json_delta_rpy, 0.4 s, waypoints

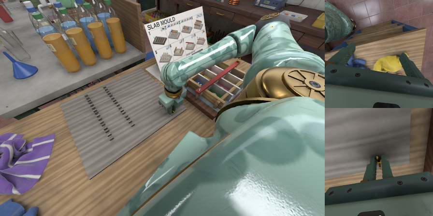R 322 -323 844, -1 -1 -100, -16 -99 1, 14. L 205 578 1012, 1 0 -100, 58 82 1, 110. Base. Head -48 54. Camera 137 -54 1309, 39 -44 -81, -74 -67 0

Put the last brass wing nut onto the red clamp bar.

{"right": {"position": {"x": 17.4, "y": -28.0, "z": 104.2}, "rotation": {"roll": 0.0, "pitch": -0.1, "yaw": 23.6}, "grip": 0.00}, "left": {"position": {"x": -0.1, "y": -0.1, "z": 0.1}}}
